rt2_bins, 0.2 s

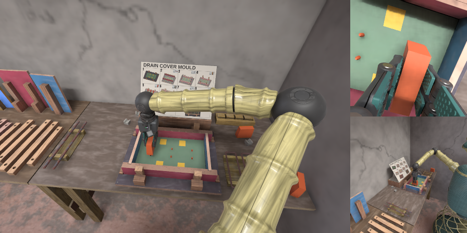R 630 -93 873, 0 0 -100, 7 100 0, 28. Base. Camera 117 -199 1492, 75 -1 -67, 1 -100 3

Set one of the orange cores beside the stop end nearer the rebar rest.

0 128 128 127 128 128 128 205 128 128 128
